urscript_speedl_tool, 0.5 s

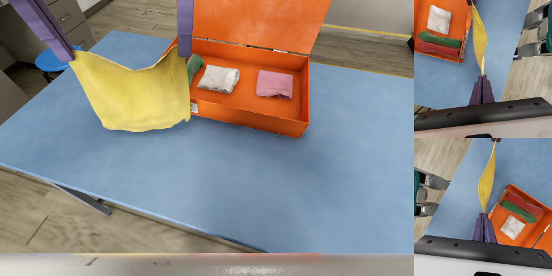R -42 200 348, -11 99 -1, -10 0 99, 2. L -257 198 328, 10 99 1, 10 0 -99, 2. Base. Head 0 55. Camera 461, 0 82 57, 100 0 0

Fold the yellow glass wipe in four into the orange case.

speedl(in_tool([-0.002, 0.002, 0.000, 0.00, 0.00, 0.00]), a=5) # right
rq_move(255) # right
speedl(in_tool([0.000, -0.002, 0.000, 0.00, 0.00, 0.00]), a=5) # left
rq_move(255) # left
set_base([0.000, 0.000, 0.000])
set_head([0.00, 0.00])
